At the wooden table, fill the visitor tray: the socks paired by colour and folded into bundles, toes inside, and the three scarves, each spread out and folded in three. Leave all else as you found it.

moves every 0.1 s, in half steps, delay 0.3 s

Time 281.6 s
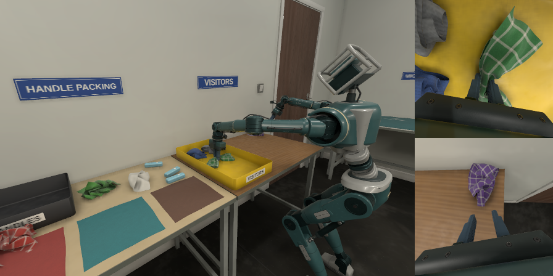C517 R636590651463588529560500580036e724555606 L510623523494600495561500421016e554551465

L512500484501500498500
L506500489
hold
hold
hold
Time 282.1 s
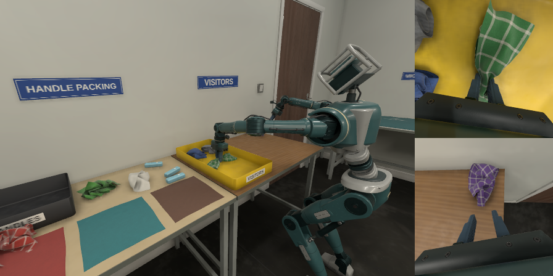C517 R636590651463588529560500580036e724555606 L513623519495600497561501421016e554551459

L506500495501494498500
L511500488502488497500
L510500487502488497500
L510500490502488497500
L508498493502490497500
L504498495501494498507
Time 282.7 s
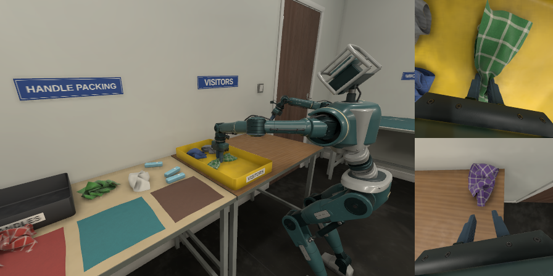C517 R636590651463588529560500580036e724555606 L515623517497600498567500425016e554551456

L502500497
hold
hold
hold
hold
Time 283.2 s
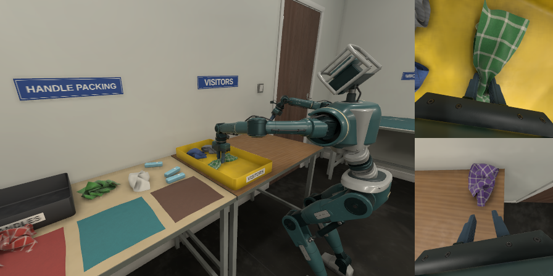C517 R636590651463588529560500580036e724555606 L516623516498600499570500429023e554551454

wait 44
L500500500500500500514
hold
hold
hold
L500500500500500500519
hold
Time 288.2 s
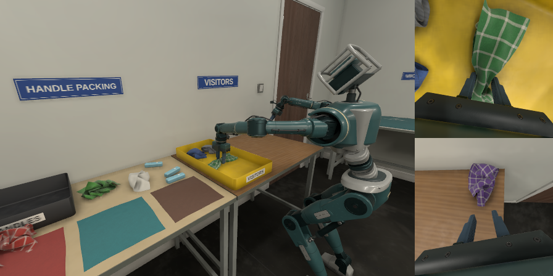C517 R636590651463588529560500580036e724555606 L516623516498600499570500429037e554551454

hold
hold
L500500500500500500519
hold
hold
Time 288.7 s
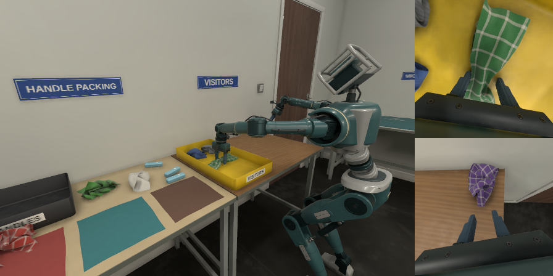C517 R636590651463588529560500580036e724555606 L516623516498600499570500429056e554551454

hold
L500498500500500500514
hold
hold
hold
